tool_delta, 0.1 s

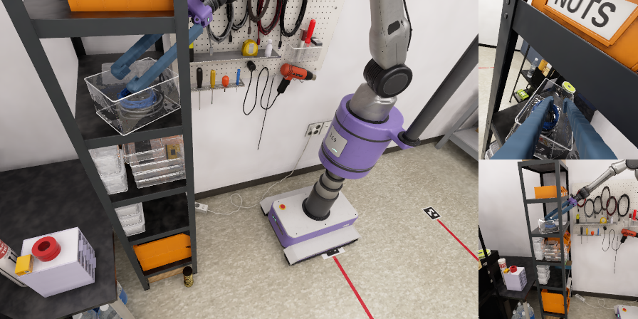R -277 408 683, -65 51 -56, -76 -41 50, 33. Camera 1119, 7 72 69, 99 -10 0

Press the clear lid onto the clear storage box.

R509502487499502504500
